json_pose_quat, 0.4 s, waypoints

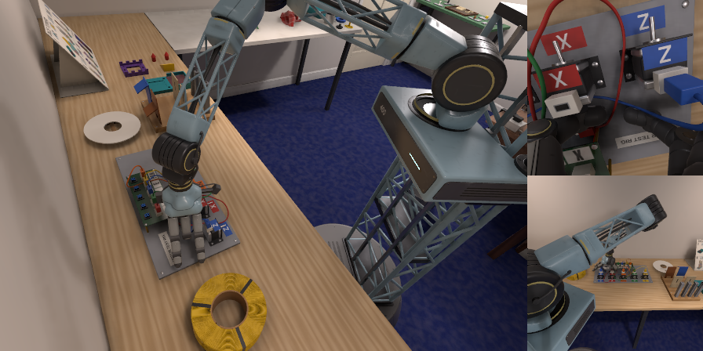R 706 99 19, -1 5 -100, -19 98 5, 21, tips 0 -23 157, 30 124 157, 0 21 160, -30 125 157. Base. Camera 601 589 762, -14 -68 -72, -99 7 12
{"arm": {"position": [0.706, 0.099, 0.019], "rotation": [0.004, 0.097, -0.995, -0.024], "gripper": 0.021, "thumb": [0.000, -0.023, 0.157], "index": [0.030, 0.124, 0.157], "middle": [0.000, 0.021, 0.160], "ring": [-0.030, 0.125, 0.157]}, "base": [0.000, 0.000, 0.000]}

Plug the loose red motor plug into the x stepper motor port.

{"arm": {"position": [0.707, 0.100, 0.012], "rotation": [0.007, 0.092, -0.995, -0.022], "gripper": 0.022, "thumb": [0.000, -0.024, 0.158], "index": [0.030, 0.125, 0.157], "middle": [0.000, 0.021, 0.161], "ring": [-0.030, 0.124, 0.157]}}
